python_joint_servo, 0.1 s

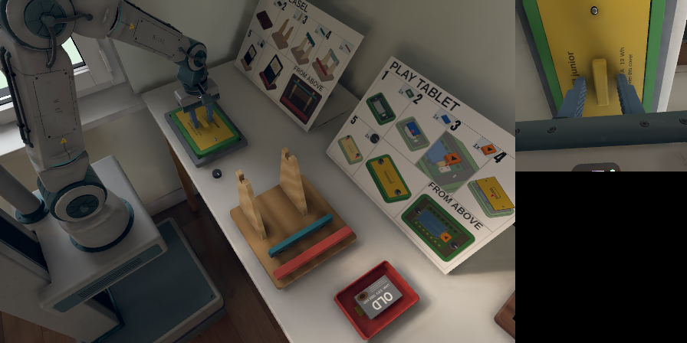R joints -4 12 11 123 -3 45 -69, 435 95 804, 0 0 -100, -100 5 0, 38. Torso joints 333. Camera 173 -568 1473, 34 49 -80, 81 -58 -2
arm.servo_j([-0.070, 0.207, 0.199, 2.154, -0.060, 0.790, -1.209])
arm.gripper.move(0.038)
torso.move(0.333)

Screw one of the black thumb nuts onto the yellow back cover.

arm.servo_j([-0.069, 0.194, 0.200, 2.146, -0.056, 0.810, -1.213])
